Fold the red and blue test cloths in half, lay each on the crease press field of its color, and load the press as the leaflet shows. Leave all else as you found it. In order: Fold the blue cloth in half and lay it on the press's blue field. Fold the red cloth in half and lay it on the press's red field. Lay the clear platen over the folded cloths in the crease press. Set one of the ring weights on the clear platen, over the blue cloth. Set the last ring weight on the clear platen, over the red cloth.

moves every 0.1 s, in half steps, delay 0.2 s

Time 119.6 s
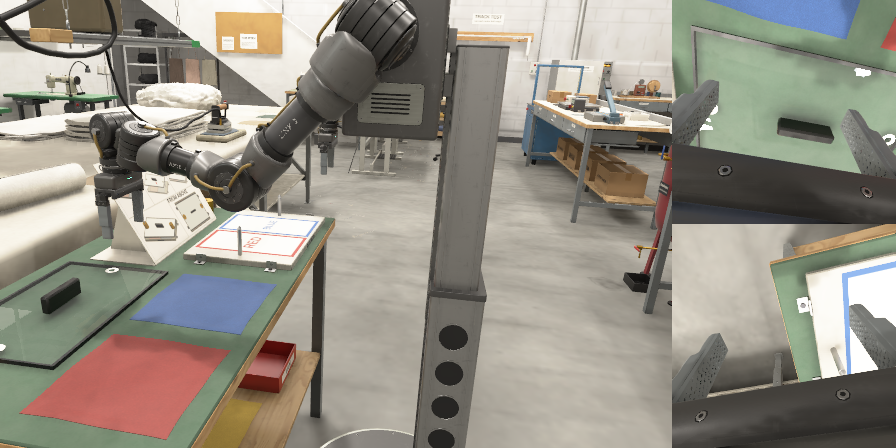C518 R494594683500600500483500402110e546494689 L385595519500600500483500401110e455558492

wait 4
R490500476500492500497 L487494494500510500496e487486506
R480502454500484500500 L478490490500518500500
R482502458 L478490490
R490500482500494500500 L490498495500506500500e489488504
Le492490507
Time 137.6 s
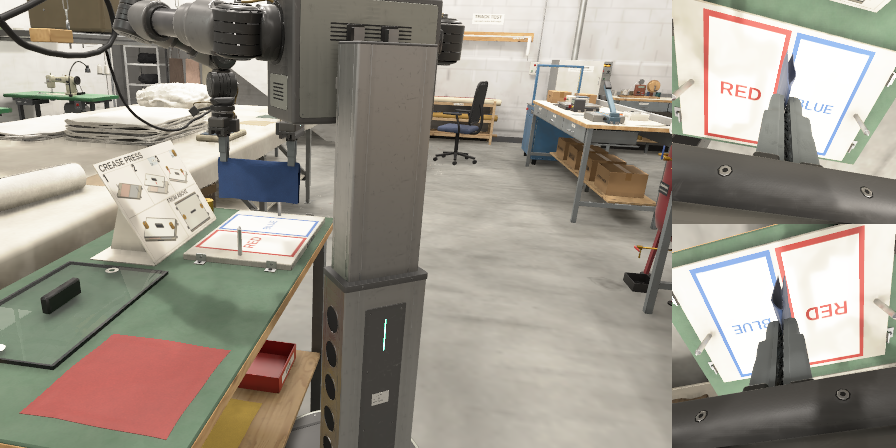C518 R469577620500600500483500402003e502485665 L418577629500600500518500598003e373482597

hold
hold
hold
hold
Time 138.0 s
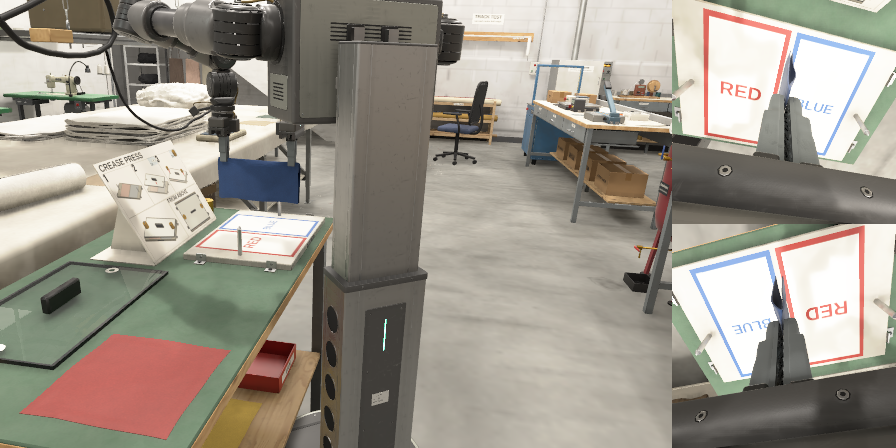C518 R469577620500600500483500402003e502485665 L418577629500600500518500598003e373482597

hold
R502520501 L502520501
R504540501 L504540501
R506560502 L506560502
R504568507 L504568507
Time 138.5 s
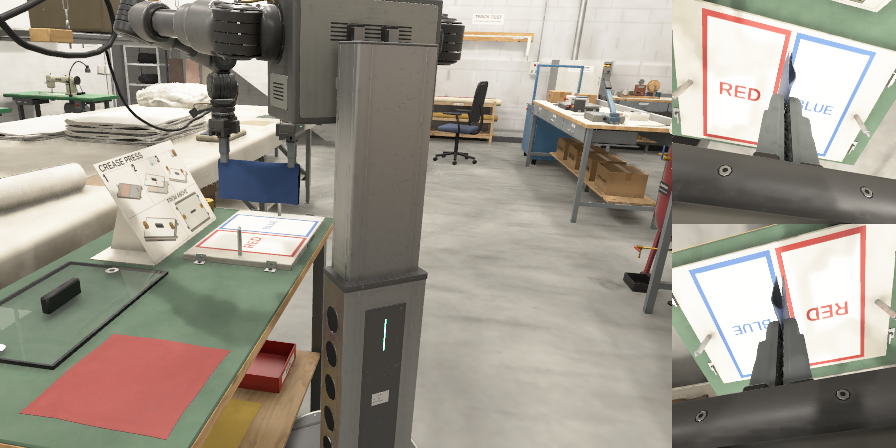C518 R469581620500600500483500402003e502488665 L419581629500600500518500598003e374485598

R505578510 L507578512
R508580517 L508580517
R509576526e513550504 L509576526502500501500
R511568534502502501500 L509566534
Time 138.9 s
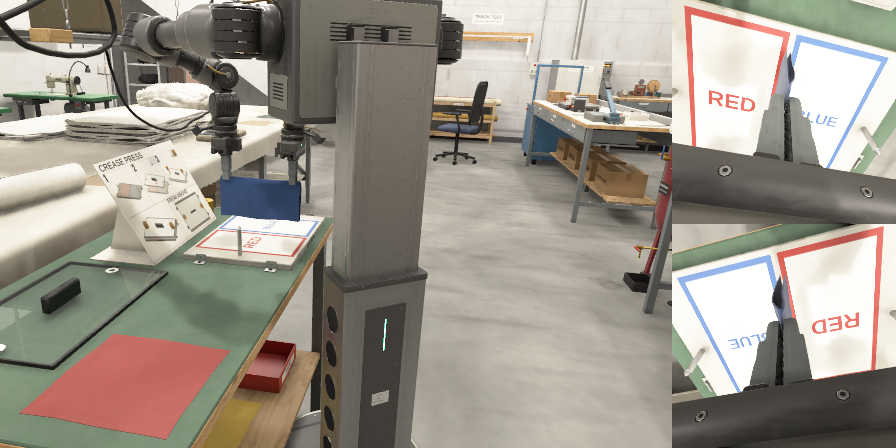C518 R470596622500600500483500401003e504500665 L420596631501600499518501598003e376496601

R510560543 L510560543e535538529
R510554549 L510554549
R509548555500500500500 L511548555
R512548558 L512548558
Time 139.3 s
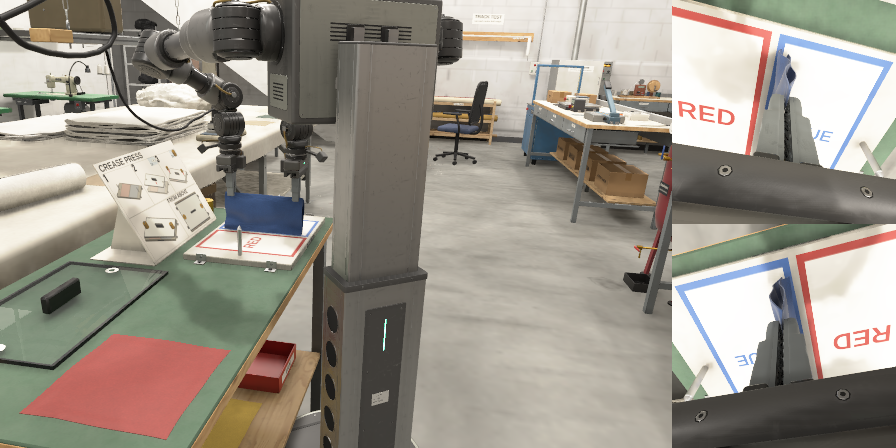C518 R472608630500600500482500402003e508507667 L421608639500600500518500598003e383504606

R510548557 L510548557
R511548555 L511548555
R510546551 L509546553
R510546551 L510544551
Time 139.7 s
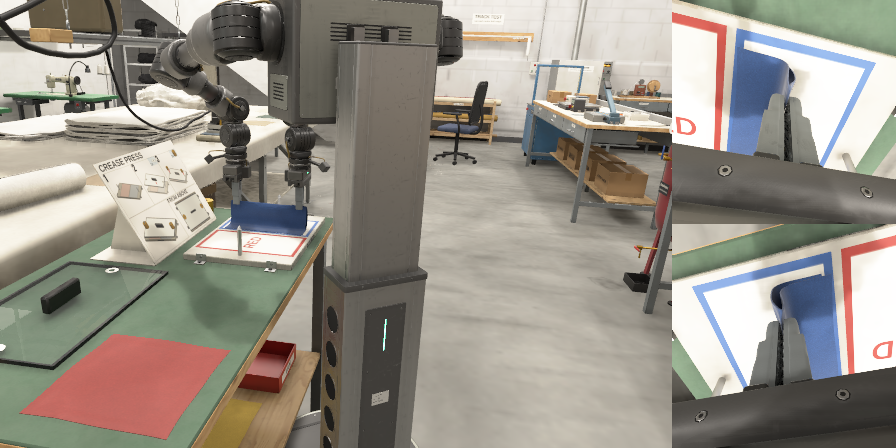C518 R474618641500600500482500402003e514513670 L423618650500600500518500598003e392512612

R509544547 L509544547
R508540544 L508540542
R508534538e522528502 L508534538
R506528529e519528499 L505528531
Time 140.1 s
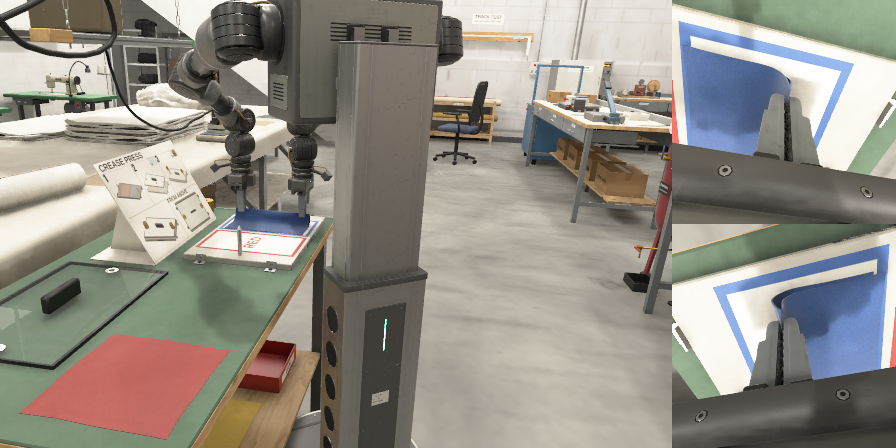C518 R476627650500600500482500402003e518518671 L425626659500600500518500598003e403519617

R504522522 L506520523
R503516518500500500506 L503516518500500500505
R501508511 L501508511
R501500504500500500513 L500502506502500501512
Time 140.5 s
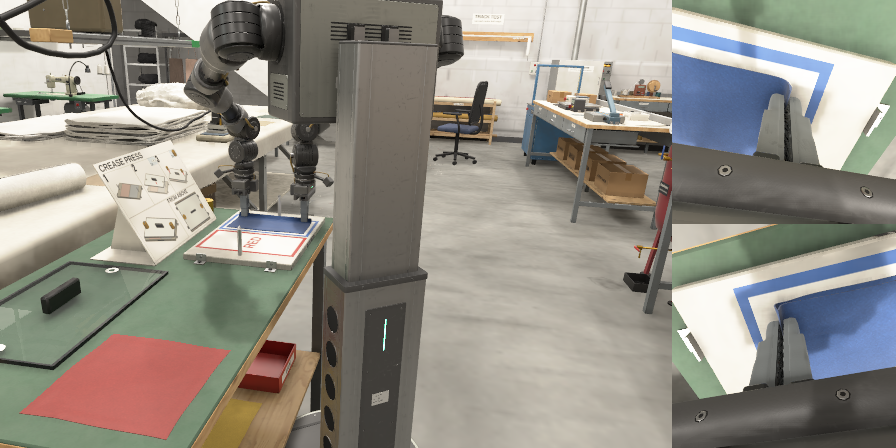C518 R477631656500600500482500402003e521522671 L426631664500600500518500598004e411523619

L499496502
R500494500500500500506 L500494500500500500506
R499494502 L500494500
L501496502
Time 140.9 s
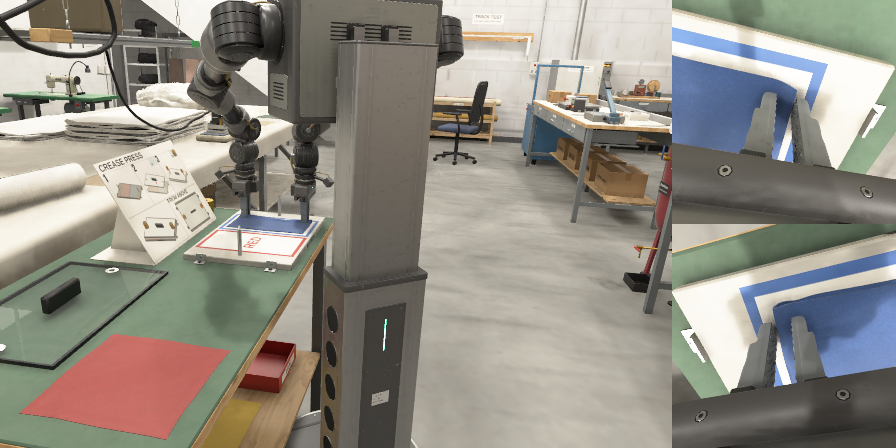C518 R477631656500600500482500402022e521522671 L426631665500600500518500598022e411523619

hold
R500498500
hold
hold
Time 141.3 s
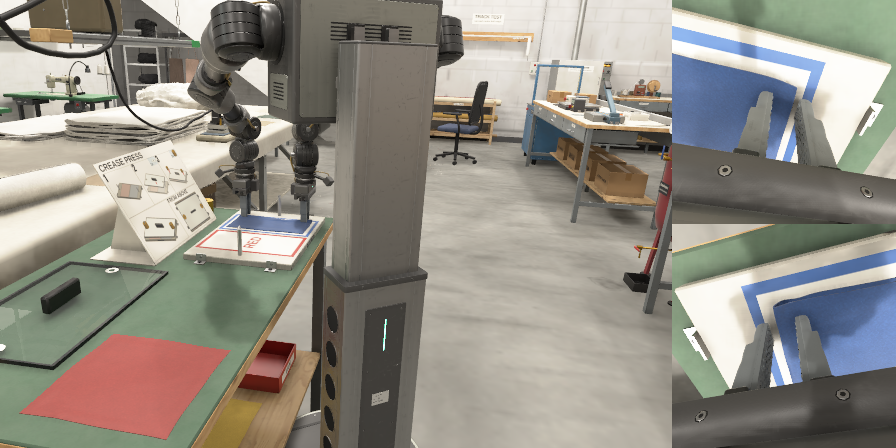C518 R477631657500600500482500402022e521521671 L426631666500600500518500598022e412522620

hold
R500478500500500500503 L500476500500500500503
R500452500500500500511 L501450498500500500511
R498424499 L496424499
R497414495500498500521e502438521 L493414494500498500516
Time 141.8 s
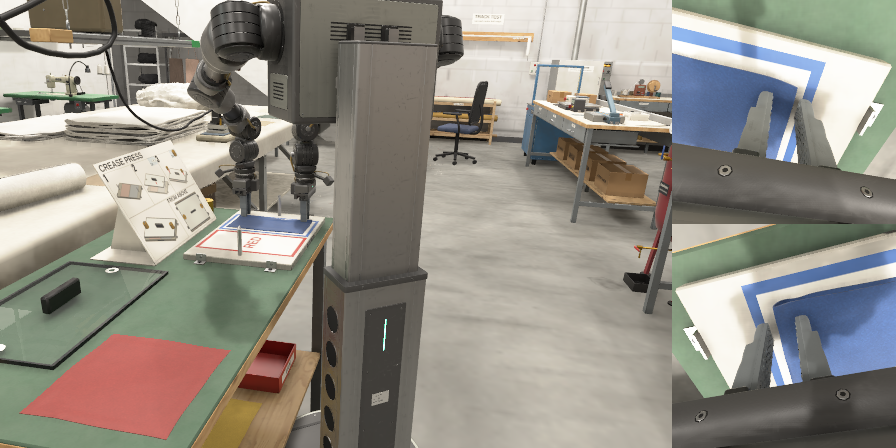C518 R477628657500600500482500402022e522518673 L426628666500600500518500598025e409519620

R492406491e497430518 L481406486e446426492
R488406486500496500513e490430512 L471406479500496500513
R479412479500494500500 L457412470500494500500
R474420476500490500500 L446418463500492500500
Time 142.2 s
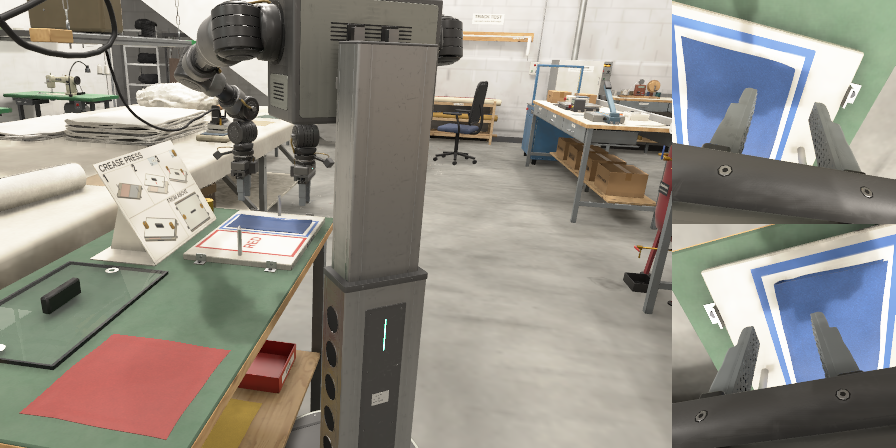C518 R476611656500600500483500401054e522506676 L424611664500600501517499599055e399506618

R469432472500490500500 L435432458498490499500
R465446469501490498500 L429448452498488499500
R464466468501490498500 L427466449498488499500
R464480468500488500500 L427480449500490500500
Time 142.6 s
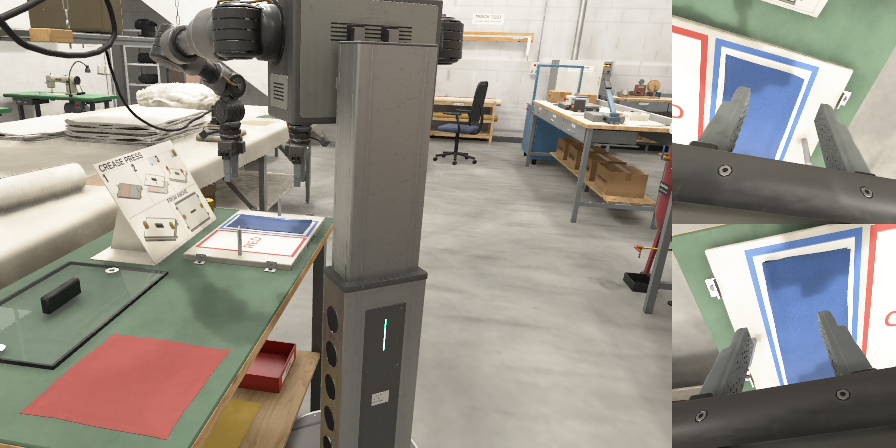C518 R471596651499600500489500401059e517496675 L413596657500600501511500599059e385496609

R467492471500490500500 L435492453500490500500
R473498477500492500500 L447498461500492500500e462492459
R485500487 L471500477e481490480
L488500490e493492494
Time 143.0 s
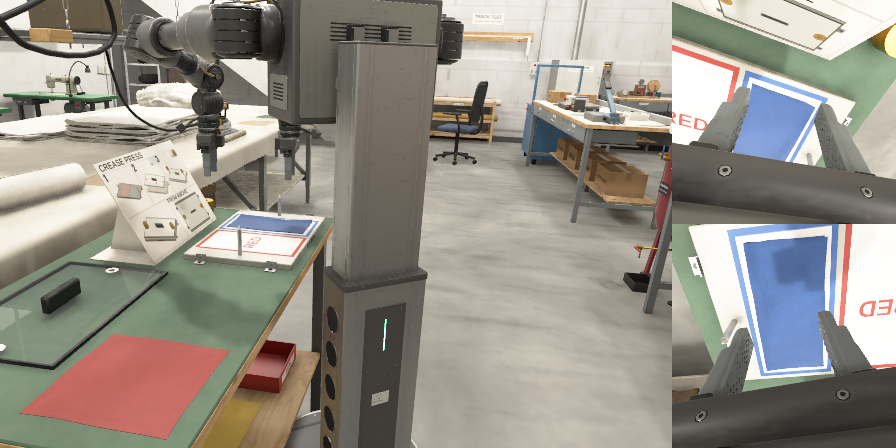C518 R464592645500600501496501400059e510495670 L399592647500600501504499600059e374493599

Le501500502
hold
L502500501
B497500504
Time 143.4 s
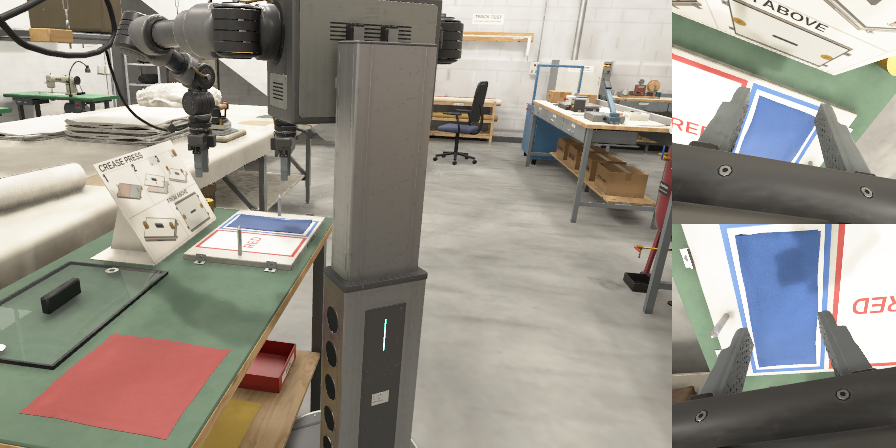C518 R462592644500600501497501400059e509495670 L397592645500600501503499600059e373492598

B487500514
R501500498500498500500 B473499529
R500496492 L500496492 B458498543
L502492482 B448498554
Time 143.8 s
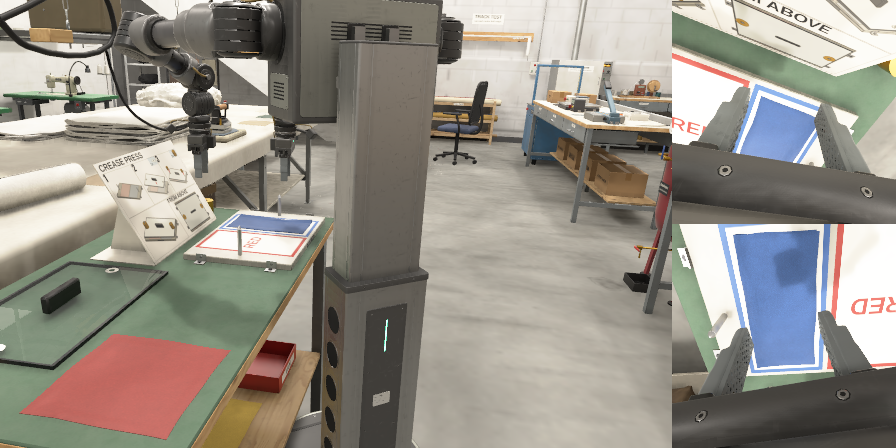C518 R461593641500600500500500400059e507495665 L396593641500600500500500600059e374492587

B440497561
B437496566
L504496497499498502500 B436496567
L502500505 B441497560
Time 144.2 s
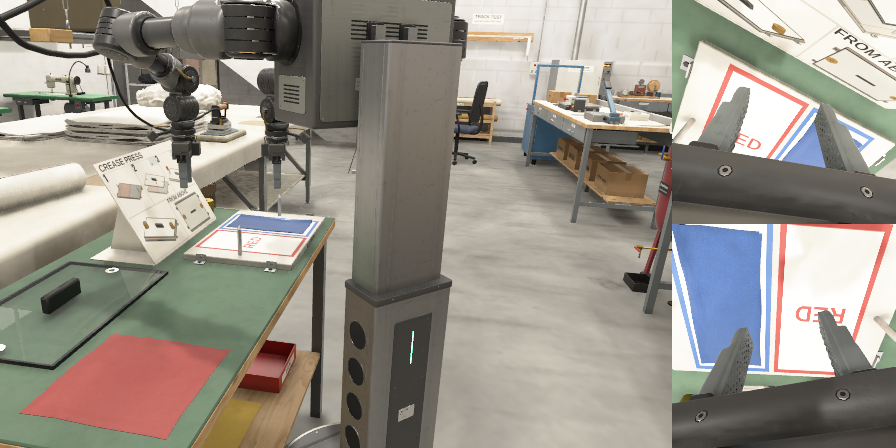C518 R458592611500600500517500401059e499495642 L393592600500600500484500599059e381492542

B449498551
B461498541
L498502506 B475499527
R498502503 L498502506 B489500512
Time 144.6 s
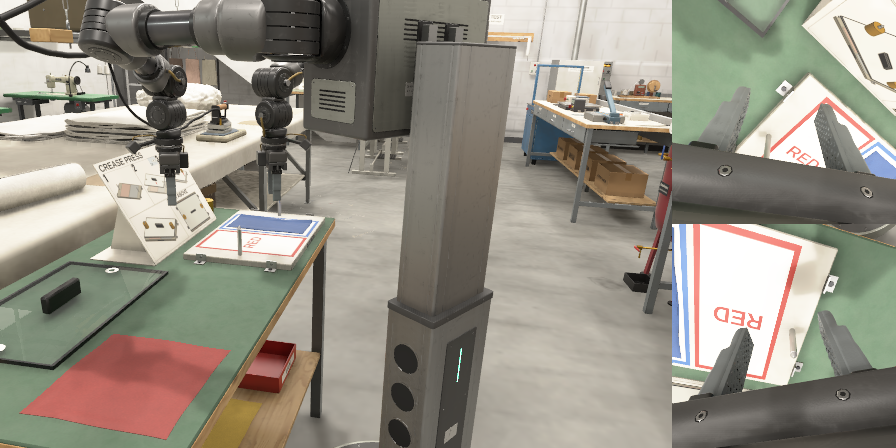C518 R461592580500600501533501405059e495495620 L399592559499600500467500594059e394492504

R498502506 B498500506
L498504512498502499500 B502500513
R498504509 B503500525
L498500496 B503500536
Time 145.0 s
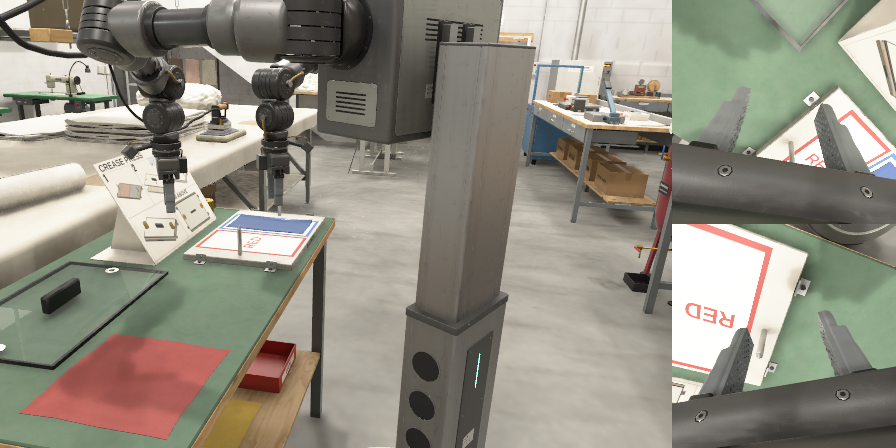C518 R461592574500600501536501407059e494495616 L400592550499600500464500593059e397492497

B503500545
R499498489 L499498489 B504500553
B505500560
L500500503500498500500 B505500568
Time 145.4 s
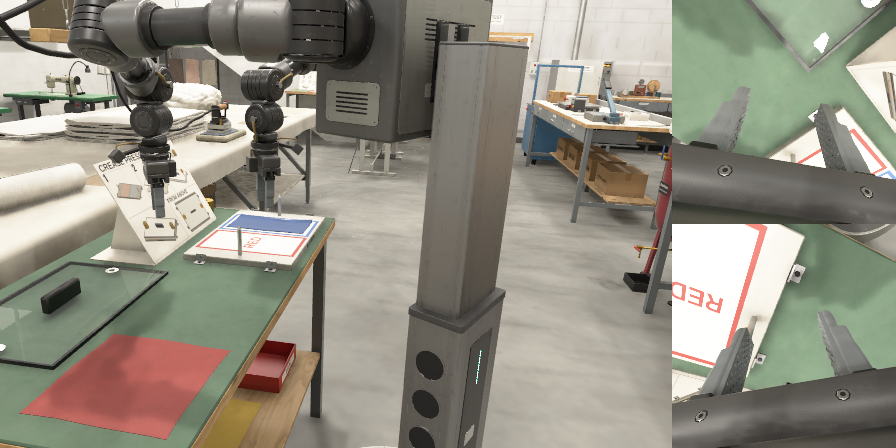C518 R454592566500600500546501411059e480495610 L395592536500600500455500589059e398492481

B506500574
B506500579
L501500494 B507500582
B506500584
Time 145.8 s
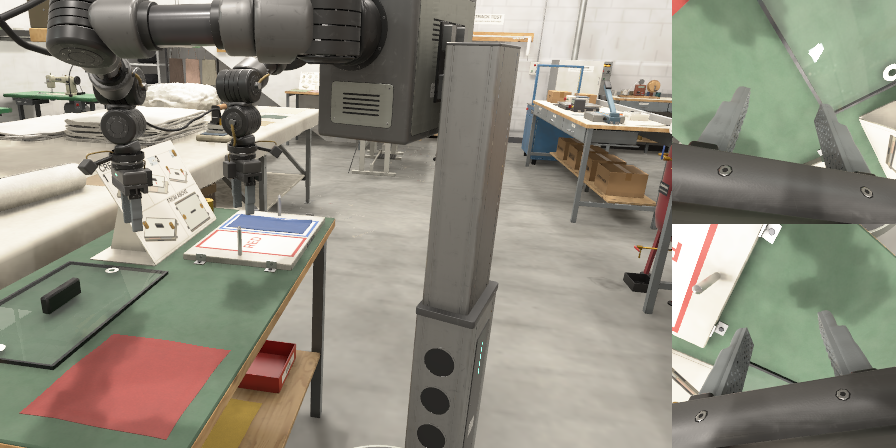C518 R442592549500600500562500422059e458495596 L391592508500600500437500578059e405492452

R502498499 B507500586
B507500587
B507500585
R500500500 B506500583
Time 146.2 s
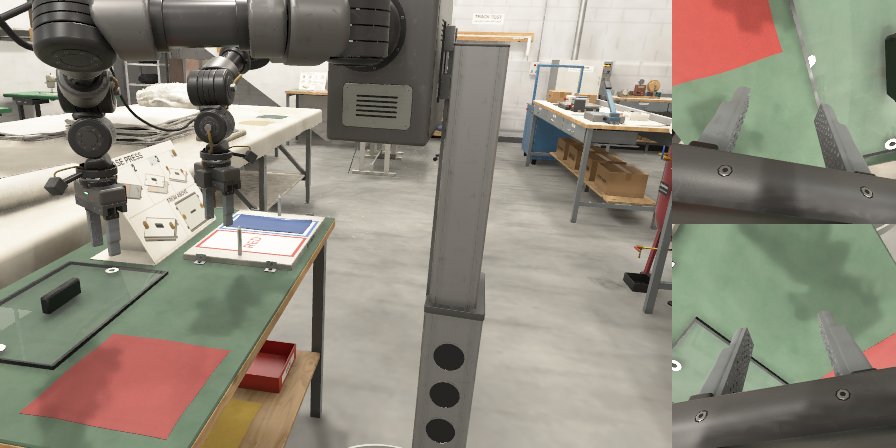C518 R433592524500600500579500439059e438495575 L393592472500600500421500561059e420492422

B506500578
B506500574
B506500568
B505500561
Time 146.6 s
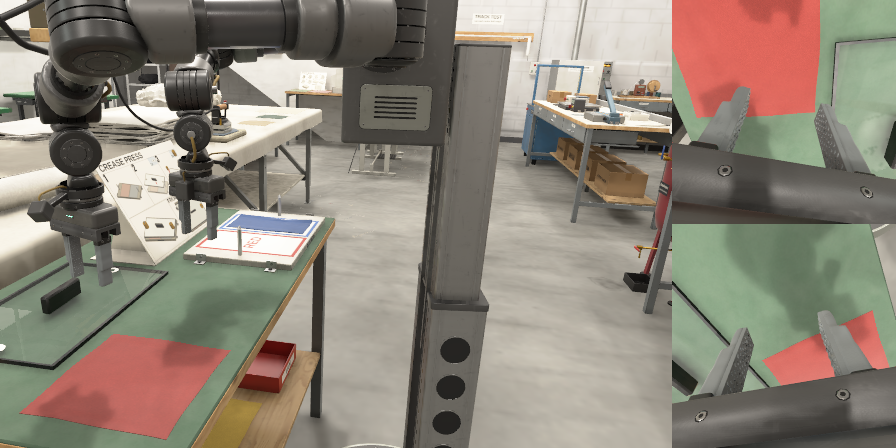C518 R430592499500600500591500459059e423495550 L403592440500600500409500541059e440492397

B505500553
B504500544
L500500504 B503500535
R500500504 B502500525
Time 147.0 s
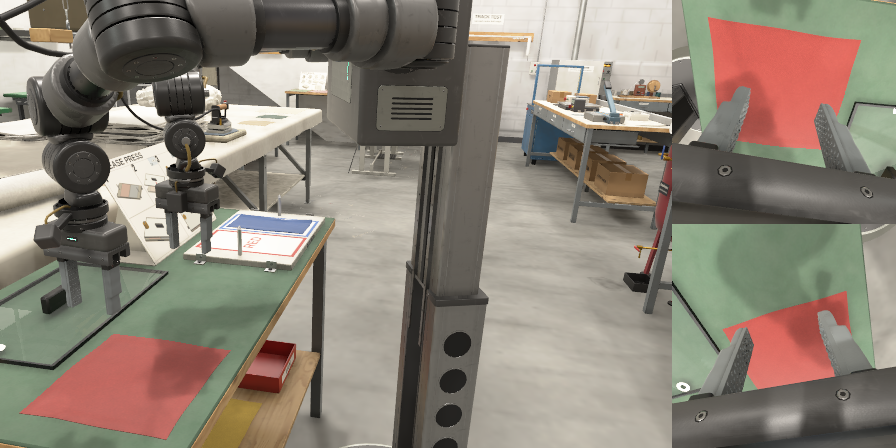C518 R431592482500600500597500475059e417495532 L415592418500600500403500525059e457492383

L500498504 B501500514
L498498504500502500500
hold
hold
